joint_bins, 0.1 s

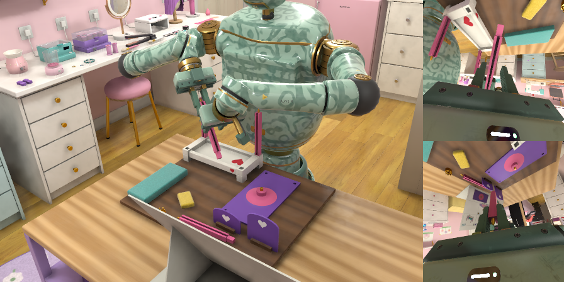R joints 90 32 -63 126 -136 88 5, 457 23 1022, 35 60 -72, -87 49 -1, 15. L joints 106 35 -87 86 163 -95 136, 493 81 1004, -35 -61 -71, 86 -52 2, 32. Torso joints 229. Base. Camera 1234 686 1501, -67 -56 -49, -61 79 -5

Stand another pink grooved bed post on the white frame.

132 126 124 127 130 129 118 0 126 127 131 125 124 124 116 70 128 128 128 128
